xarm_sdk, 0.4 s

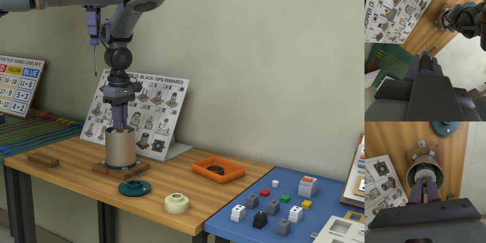R 434 -39 155, 0 0 -100, -93 -37 0, 14. L 425 116 433, 0 0 -100, -63 -77 0, 30. Base. Camera -109 -1184 514, 54 80 -27, 83 -56 1
right.set_servo_cartesian([433.9, -39.5, 155.1, -179.8, 0.1, -68.2])
right.set_gripper_position(131)
left.set_servo_cartesian([425.2, 115.5, 433.5, 179.9, 0.0, -39.3])
left.set_gripper_position(269)
base.move(0.0, 0.0, 0.0)

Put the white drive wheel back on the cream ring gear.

right.set_servo_cartesian([434.1, -39.6, 154.3, -179.6, 0.0, -68.2])
right.set_gripper_position(348)
left.set_servo_cartesian([425.1, 115.6, 433.8, 179.9, 0.0, -39.3])
left.set_gripper_position(5)
base.move(0.0, 0.1, 0.0)
